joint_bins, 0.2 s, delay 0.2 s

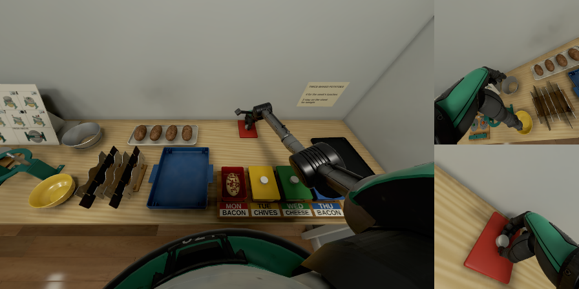R joints 42 18 -19 45 16 -47 17, 646 -322 26, 0 0 -100, 98 -21 0, 22, tips 15 27 125, 24 65 126, 6 63 126, -10 41 65, -21 39 59. L joints 64 73 -23 103 76 -98 20, 444 400 484, -1 0 -100, -100 0 1, 96, tips 15 12 123, 21 -106 124, 4 -106 125, -13 -107 122, -28 -104 102. Torso joints 404. Base. Head -12 50. Camera 79 -15 608, 62 -13 -77, -21 -98 0

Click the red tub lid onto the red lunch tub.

127 129 128 134 128 123 129 16 128 128 128 128 128 128 128 128 128 128 128 128 128 128 127 128 129 128 128 128 128 128 255 128 128 128 128 128 128 128 128 128 128 128 128 128 128 128 128 128 128 128 128 128
